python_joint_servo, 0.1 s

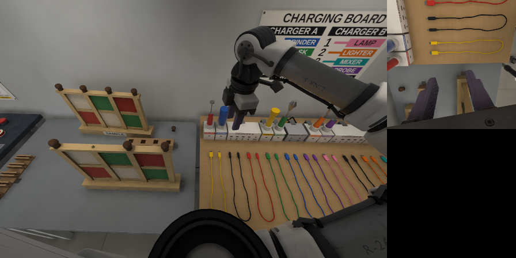R joints 68 107 -70 120 -65 97 -56, 620 -18 1102, 1 2 -100, -92 -40 -1, 41. Torso joints 665. Base. Head 14 48. Camera 246 19 1455, 65 16 -74, 24 -97 0
arm.servo_j([1.181, 1.870, -1.224, 2.097, -1.132, 1.688, -0.984])
arm.gripper.move(0.041)
torso.move(0.665)
base.move(0.000, 0.000, 0.000)
head.move(0.243, 0.837)

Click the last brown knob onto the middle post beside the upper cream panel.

arm.servo_j([1.163, 1.867, -1.270, 2.137, -1.149, 1.619, -0.825])
arm.gripper.move(0.050)
